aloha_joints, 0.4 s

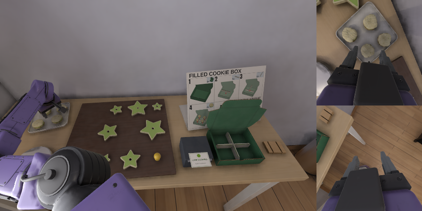R joints 128 80 52 132 -86 -81 78, 475 -292 187, 47 0 -88, 0 -100 0, 66. L joints 114 136 74 85 25 87 -150, 81 833 86, -9 46 -89, 98 19 0, 66. Torso joints 809. Base. Head 46 45. Camera 106 58 667, 49 51 -71, 72 -69 0
[1.987, 2.377, 1.297, 1.481, 0.439, 1.517, -2.614, 0.70, 2.225, 1.397, 0.914, 2.305, -1.498, -1.407, 1.367, 0.70, 0.809, 0.000, 0.000, 0.000, 0.803, 0.787]

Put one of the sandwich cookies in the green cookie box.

[2.033, 2.366, 1.160, 1.399, 0.475, 1.361, -2.532, 0.70, 2.224, 1.398, 0.913, 2.305, -1.501, -1.405, 1.365, 0.70, 0.810, 0.000, 0.000, 0.000, 0.801, 0.786]
